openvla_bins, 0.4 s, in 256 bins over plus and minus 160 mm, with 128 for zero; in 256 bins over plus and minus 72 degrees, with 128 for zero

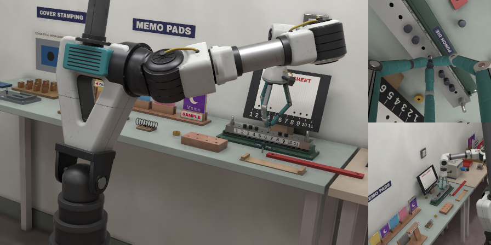R 283 0 1704, -7 92 38, -100 -9 4, 7, tips 0 -9 198, 9 6 198, -8 5 198. Base. Camera 530, 7 -96 -27

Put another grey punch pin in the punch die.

128 131 130 128 128 128 6 128 128 128 128 128 128 128 128 128 128 128 128
